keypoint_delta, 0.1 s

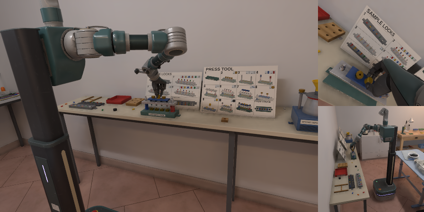R -31 324 1211, 0 100 -1, 43 0 90, 12, tips 15 32 124, 23 60 125, 4 60 126, -10 43 56, -22 42 50. Base. Camera 457, -2 31 95, 100 8 0

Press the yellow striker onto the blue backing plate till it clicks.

R500494500506501512495500491t503531486i497484493m501484491r500499500l501500500 B500500500
